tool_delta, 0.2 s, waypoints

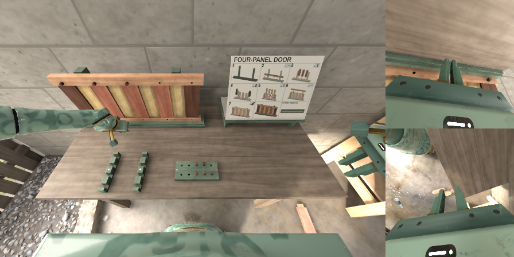R 437 357 143, 0 100 0, 19 0 98, 24. L -371 548 422, -14 89 42, -99 -12 -9, 5. Base. Head 0 51. Camera 605, 0 78 62, 100 0 0

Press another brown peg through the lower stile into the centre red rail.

R500500500 L516465485504516489510 E499499
